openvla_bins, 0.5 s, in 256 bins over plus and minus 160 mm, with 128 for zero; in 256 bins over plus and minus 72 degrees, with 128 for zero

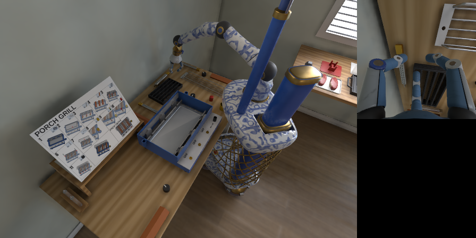R -35 -386 1529, -14 56 81, 47 76 -45, 45, tips 0 -31 146, 27 15 146, -27 15 147. Base. Camera 1020, 3 -63 -77

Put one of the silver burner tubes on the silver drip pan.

79 140 131 136 101 91 82 128 128 128 128 128 128 128 128 128 128 128 128
